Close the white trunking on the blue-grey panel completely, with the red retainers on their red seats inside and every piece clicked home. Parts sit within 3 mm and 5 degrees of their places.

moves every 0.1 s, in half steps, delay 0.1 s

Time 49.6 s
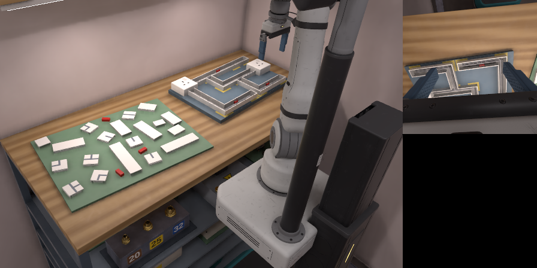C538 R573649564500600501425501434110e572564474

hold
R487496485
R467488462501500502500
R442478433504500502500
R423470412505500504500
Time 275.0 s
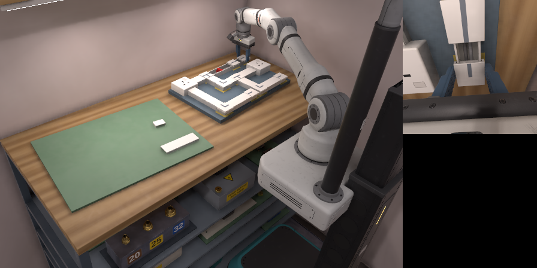C538 R562707675510599510430500571048e582633582

R498492501500500500510
R500492500500500500508
hold
hold
hold
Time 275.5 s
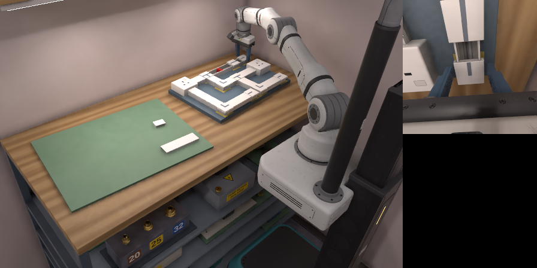C538 R562706675510599510430500571056e582633581

hold
R495486493
R488462482498496501500
R468452457499488503500
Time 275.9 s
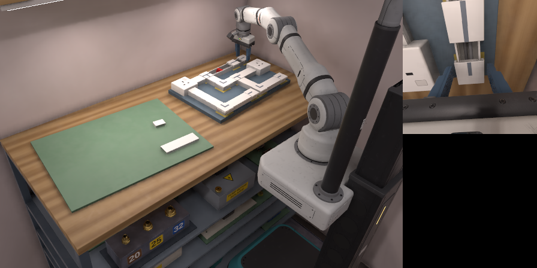C538 R562705675510599510429500571056e582632581

R443466420499478503500
R424484392498472501500
R417494382496468501500
R418498384497468502500
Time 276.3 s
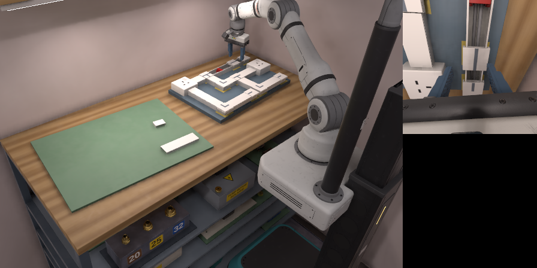C538 R550699658507599511419500559056e578614572

R420498383497468502500
R420498383497468502500
R418498384494468502500
R419500385494468502500
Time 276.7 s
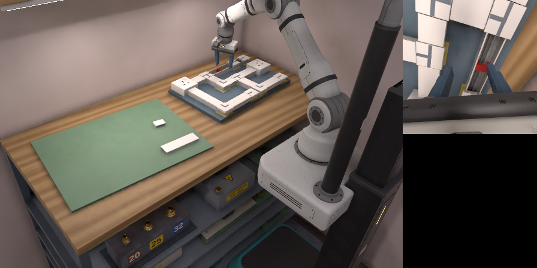C538 R533699634504599510408500539056e572599558

R418500384496468501500
R420498383496468501500
R418498384496468501500
R419500385496468501500
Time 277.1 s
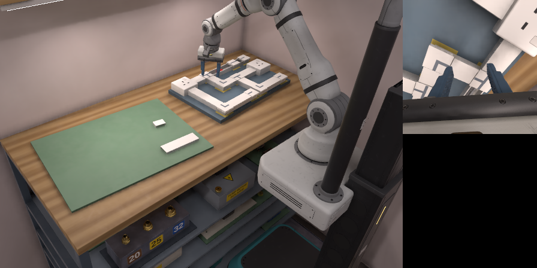C538 R516699610502600508401500517056e565592546

R419500385496468501500
R420500383496468501500
R420498383496468501500
R420498383496468501500
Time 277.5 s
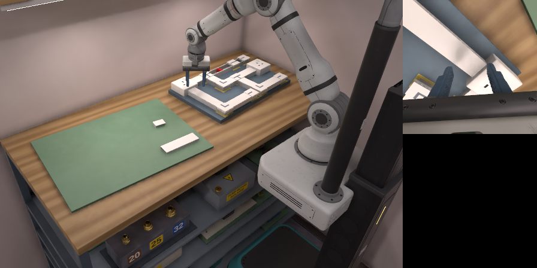C538 R500699587500600506400500494056e559588535

R421500384496468501500
R421500384494468499500
R419500385494468499500
R422502389496470501500
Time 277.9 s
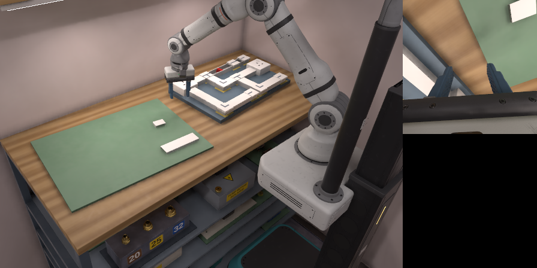C538 R483699563500600503404501471056e551588524

R428506394496472501500
R438510409497474499500
R452514429497480499500
R468512457497488499500
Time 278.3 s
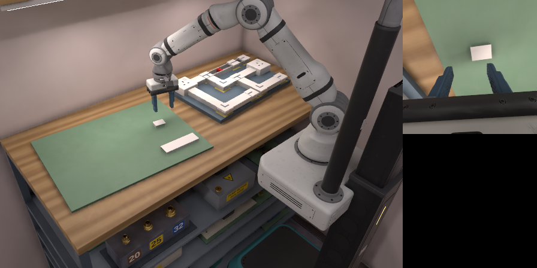C538 R469700543500600501412500453056e543591515

R488506482498494501500
hold
hold
hold
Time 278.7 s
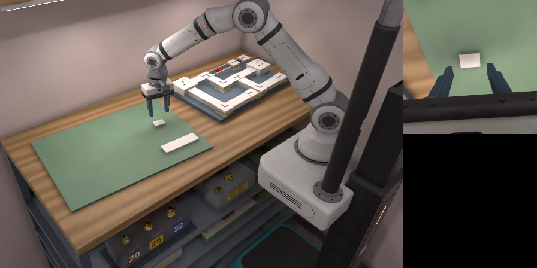C538 R467702539500600500414500450056e540593513

R500522500
R500542500
R501554502
R501548502
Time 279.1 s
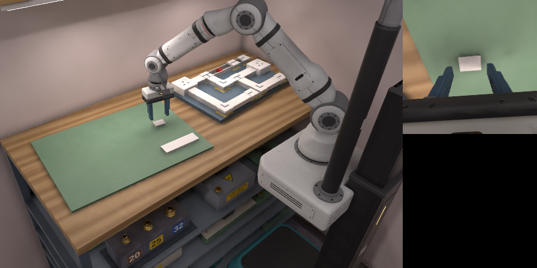C538 R466707539500600500413500450056e539595514

R501536502
R500524500
R500512500
hold
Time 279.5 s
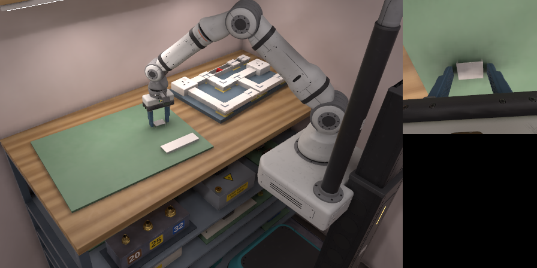C538 R466714539500600500413500450056e536599515

hold
R500500500500500500476
hold
hold
hold
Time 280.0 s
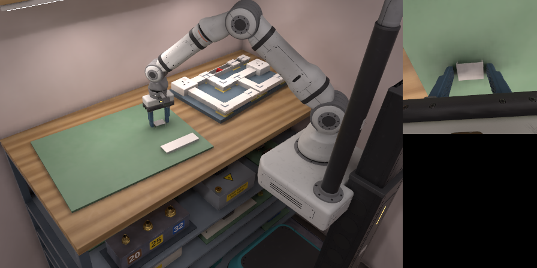C538 R466714539500600500413500450050e536599515

hold
hold
R502494499
R501466502500502500500
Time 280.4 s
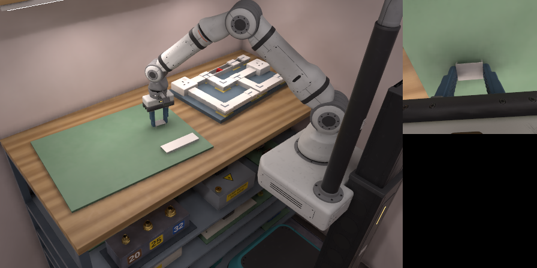C538 R466714539500600500413500450042e536599515

R507436510500506500500
R527422540500516500500
R552432573499526498500
R569458601499532498500
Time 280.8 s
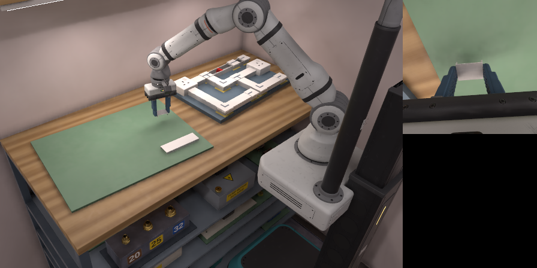C538 R470702544499600500410499457042e541593515

R576482611500532500500
R578496614502532499500
R579498616502532499500
R579498616502532499500
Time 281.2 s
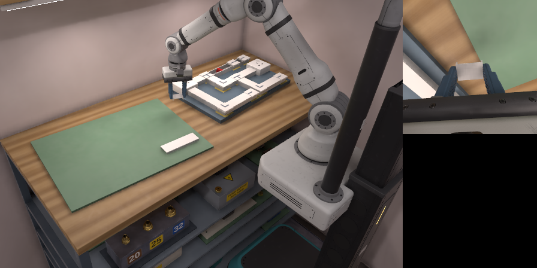C538 R485698567500600500402500478042e550589524

R579500613500532500500
R578500614500532500500
R578500614502532499500
R579500616502532499500
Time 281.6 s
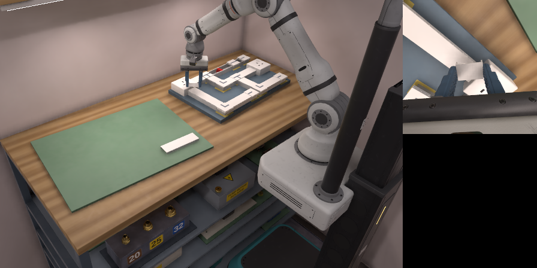C538 R501698590499600499400499501042e558589535

R579500613502532499500
R579500616500534500500
R578500614502532499500
R578502614502532499500
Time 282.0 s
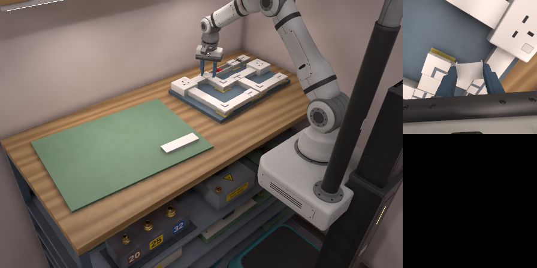C538 R518698614500600499403500524042e565593547

R578500614502532499500
R579500616500532500500
R579500616500532500500
R579502616502532499500
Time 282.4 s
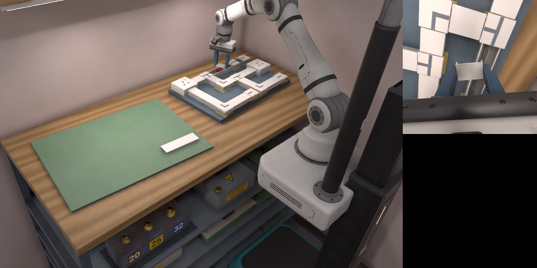C538 R534698637500600499411500545042e571601560

R577502612502532499500
R573504603502530499500
R566508593500526500500
R550512573503520501500
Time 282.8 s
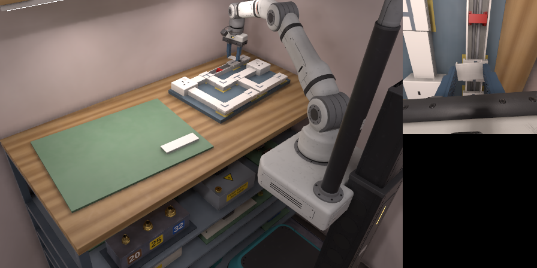C538 R549699659500600499423501564042e578616573

R536514553503514501500
R519508531502508499500
R510506515500504500500
R503502505500502500500
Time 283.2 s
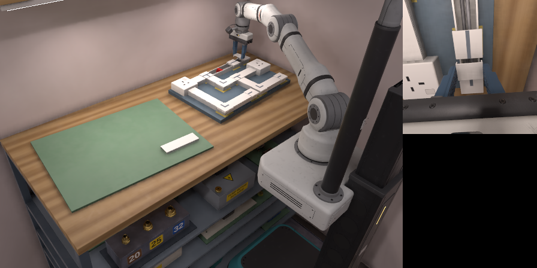C538 R556701669500600500429500570042e582630580

hold
hold
hold
R500508500
R500516500
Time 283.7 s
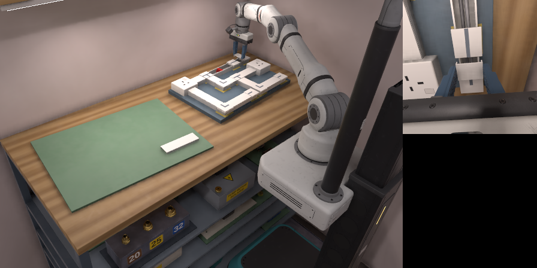C538 R556701669500600500430500571042e582631581

R499524498
R500524500
R502522499
R502522499
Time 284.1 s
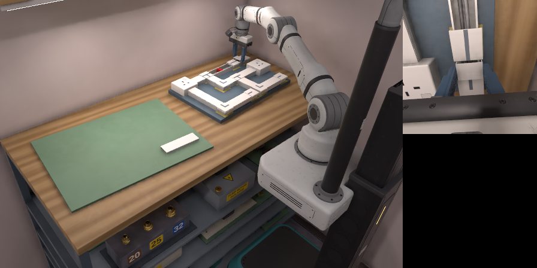C538 R556705669500600500429500571042e582632581

R500524500
R500524500
R499526498
R499522498
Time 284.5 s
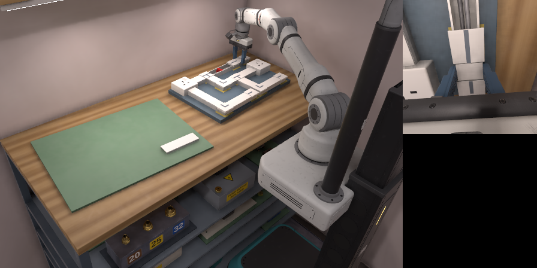C538 R556708669500600501429499571042e582633582

R499510498
R499496498
R499494498
hold
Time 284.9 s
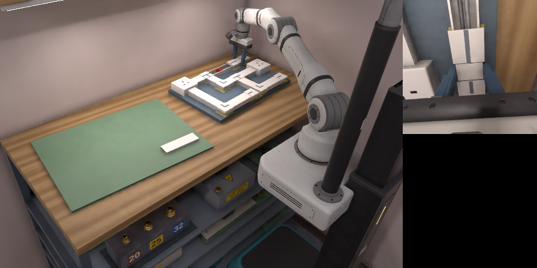C538 R556708669500600500429500571042e582632581

hold
R497494499500500500512
hold
hold
R502498499
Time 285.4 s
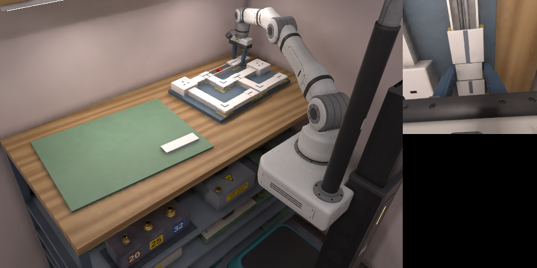C538 R556707669500600501429499571051e582632581

R501486494
R494460485
R481450457500502500500
R465462417
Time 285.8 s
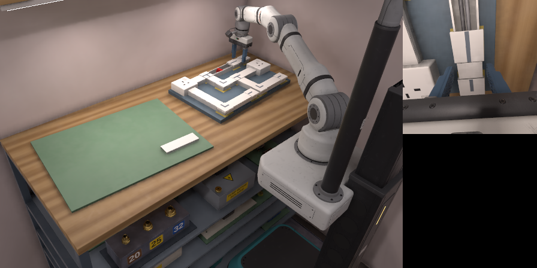C538 R556704668500600500429500571054e582629580

R452482387499502498500
R448492374499504498500
R445498373
R446498372498504501500
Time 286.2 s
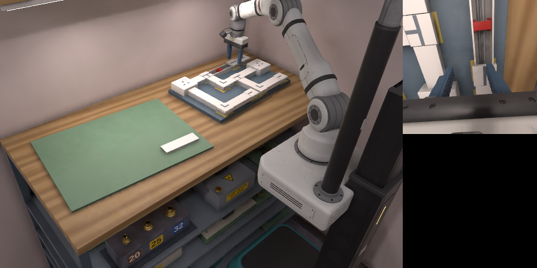C538 R547699648500600500431500572054e578607567

R446498372
R446498372500504500500
R445500373
R445498373
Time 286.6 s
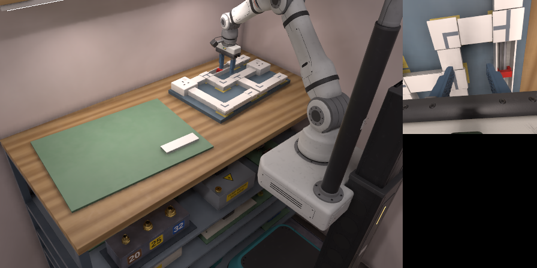C538 R536699622500600501433500574054e574592552

R446498375498504501500
R446498375
R446500372497504499500
R446500372
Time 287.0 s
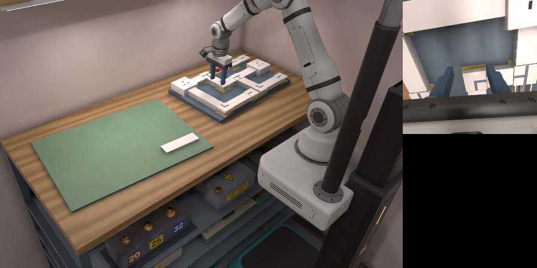C538 R524699596500600501434499575054e570584538

R446500375500504500500
R446498375
R445498373498504501500
R445498373
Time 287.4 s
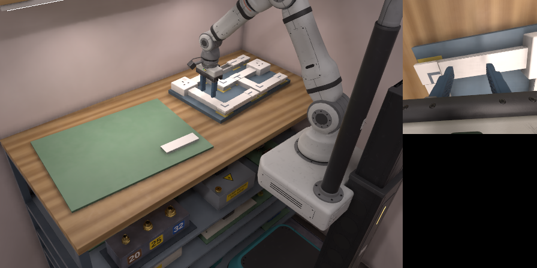C538 R513699570500600501436499577054e566579525

R446500375
R446500375500502500500
R445500373500504500500
R445500373
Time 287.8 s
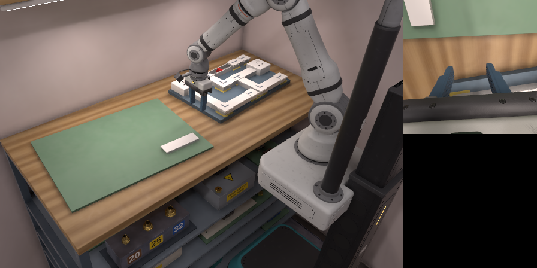C538 R502699545500600501437499578054e562577513

R445502377497504499500
R450506384
R456510400498502501500
R466514422498502501500
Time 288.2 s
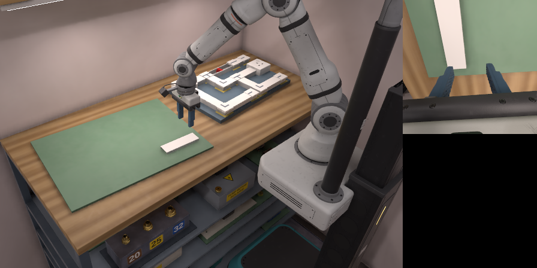C538 R492699520500600500440500580054e557578502

R478512450
R487508477
hold
hold
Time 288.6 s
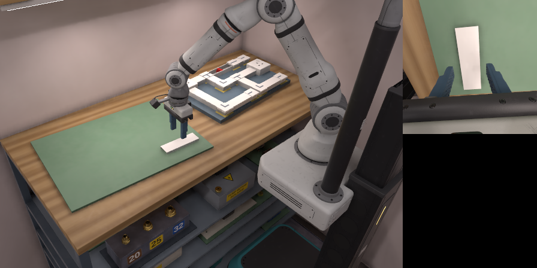C538 R486702508500600500440500580054e553579498

hold
R502522499
R502542499
R502554499
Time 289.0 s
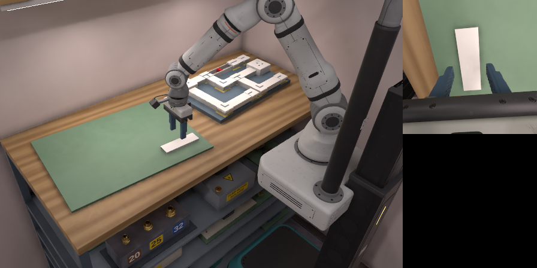C538 R486703508500600500440500580054e552580498

R499548498
R502538499
R500524500
R500512500
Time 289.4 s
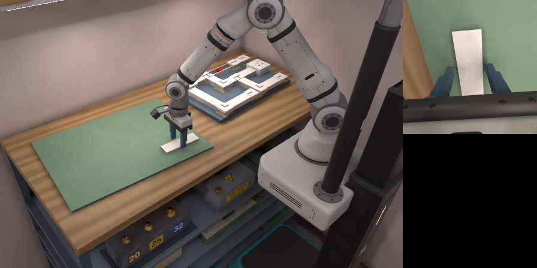C538 R486713507500600500440500580054e547584499

hold
hold
hold
R500500500500500500478
hold
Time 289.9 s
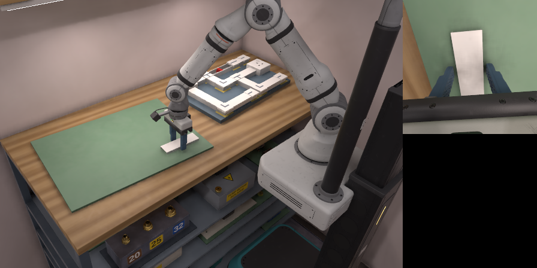C538 R486714507500600500440500580054e546585499

hold
hold
hold
hold
R501482502
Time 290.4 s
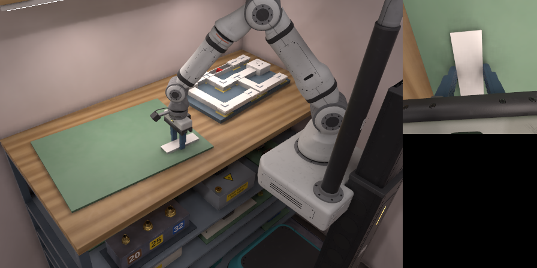C538 R486714507500600500440500580042e546585499

R501450504
R509426528
R522422565500498500500
R533442601500496500500
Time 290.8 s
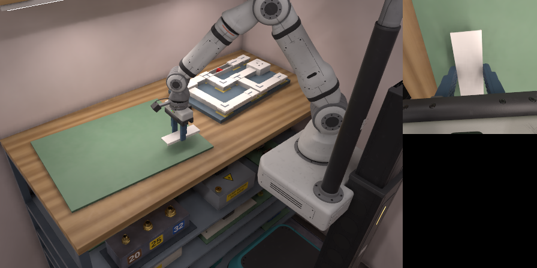C538 R488704511500600500440500580042e551581499

R537470622502496499500
R542492629502496499500
R541498632502496499500
R542500633500496500500
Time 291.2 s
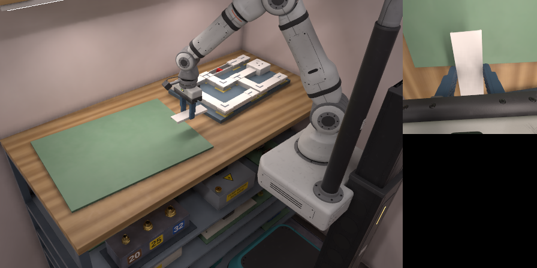C538 R495698535500600500438500578042e559578508

R541500632500496500500
R541502632502496499500
R541502632502496499500
R542502633502496499500
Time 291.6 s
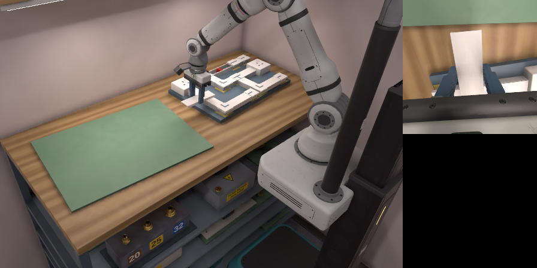C538 R504698562500600499436500577042e562579520

R542502633500496500500
R542500633501496502500
R541500632503496501500
R541500632502496499500
